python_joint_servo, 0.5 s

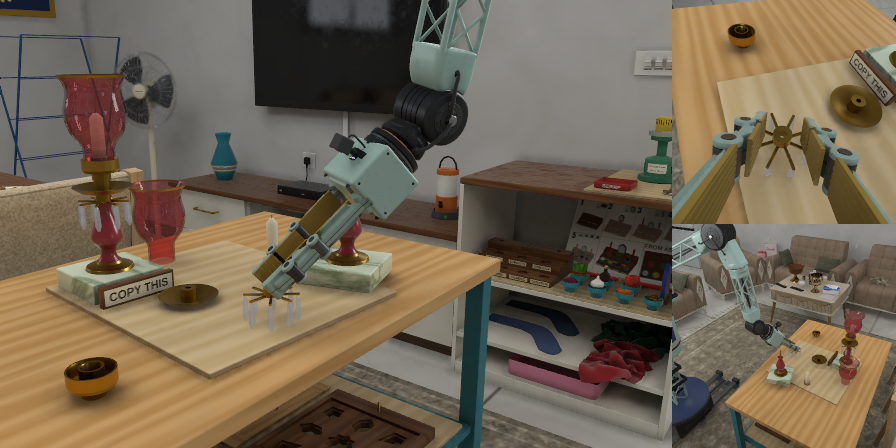R joints -13 60 108 124 41 13, 861 378 81, 37 64 -67, 87 -50 0, 45. Torso joints 228. Base. Camera 248 1016 390, 60 -76 -26, -79 -62 0
arm.servo_j([-0.226, 1.050, 1.893, 2.163, 0.709, 0.219])
arm.gripper.move(0.045)
torso.move(0.228)
base.move(0.000, 0.000, 0.000)

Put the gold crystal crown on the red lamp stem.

arm.servo_j([-0.226, 1.051, 1.893, 2.167, 0.710, 0.215])
arm.gripper.move(0.012)
